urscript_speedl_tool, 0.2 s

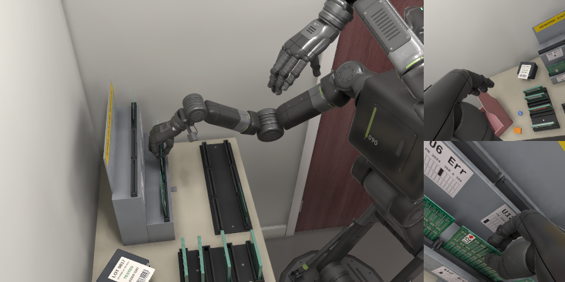R -171 967 1006, -9 99 8, -98 -8 -18, 0, tips 15 41 124, 23 53 125, 7 52 125, -10 42 56, -22 41 51. L 187 508 777, 0 100 0, 91 0 42, 96, tips 15 12 123, 21 -106 124, 4 -106 125, -13 -107 122, -28 -104 102. Base. Camera 1960, 0 67 74, 100 0 0

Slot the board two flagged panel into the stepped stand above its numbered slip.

speedl(in_tool([0.007, 0.001, 0.019, 0.00, 0.05, 0.00]), a=5) # right
rq_move(254) # right
set_thumb([0.000, 0.000, 0.000]) # right
set_index([0.000, 0.000, 0.000]) # right
set_middle([0.000, 0.000, 0.000]) # right
set_ring([0.000, 0.000, 0.000]) # right
set_little([0.000, 0.000, 0.000]) # right
speedl(in_tool([0.000, 0.000, 0.000, 0.00, 0.00, 0.00]), a=5) # left
rq_move(0) # left
set_thumb([0.000, 0.000, 0.000]) # left
set_index([0.000, 0.000, 0.000]) # left
set_middle([0.000, 0.000, 0.000]) # left
set_ring([0.000, 0.000, 0.000]) # left
set_little([0.000, 0.000, 0.000]) # left
set_base([0.000, 0.000, 0.00])
